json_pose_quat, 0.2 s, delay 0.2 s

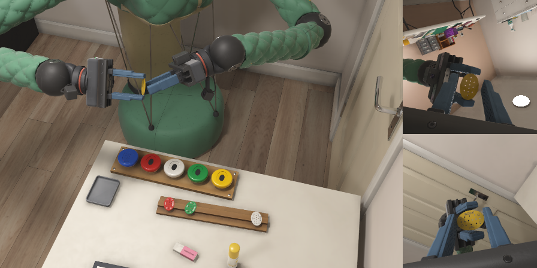R 667 -478 323, 71 70 5, 46 -42 -78, 39. L 677 -455 315, -12 -99 -9, 82 -15 56, 36. Camera 1370 -811 1101, -51 37 -78, 58 81 1
{"right": {"position": [0.667, -0.478, 0.323], "rotation": [0.535, -0.690, 0.040, -0.486], "gripper": 0.039}, "left": {"position": [0.677, -0.455, 0.315], "rotation": [0.576, 0.672, 0.307, -0.351], "gripper": 0.036}}

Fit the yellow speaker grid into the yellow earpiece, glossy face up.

{"right": {"gripper": 0.035}, "left": {"position": [0.676, -0.459, 0.316], "rotation": [0.576, 0.670, 0.312, -0.351]}}
